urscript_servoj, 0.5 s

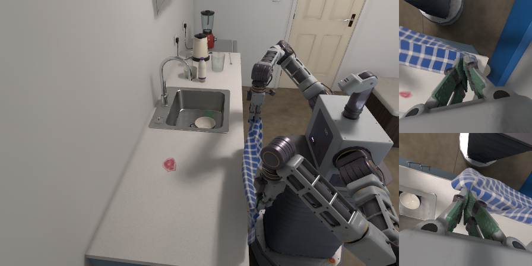R joints 130 42 -99 116 -56 94 -107, 411 -98 1147, 0 0 -100, 0 100 0, 4. L joints 130 83 -98 116 -71 115 -113, 408 411 1150, 0 1 -100, -50 87 0, 4. Torso joints 282. Camera 566 908 1844, 9 -77 -64, -99 -11 0
servoj([2.2650, 0.7368, -1.7243, 2.0194, -0.9801, 1.6437, -1.8731]) # right
rq_move(245) # right
servoj([2.2710, 1.4445, -1.7187, 2.0299, -1.2391, 2.0147, -1.9709]) # left
rq_move(245) # left
set_torso([0.282])

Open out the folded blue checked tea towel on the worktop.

servoj([2.2752, 0.7470, -1.7153, 2.0414, -0.9623, 1.6484, -1.8577]) # right
rq_move(241) # right
servoj([2.4749, 1.4627, -1.9168, 2.0539, -1.2186, 2.0131, -1.9730]) # left
rq_move(255) # left
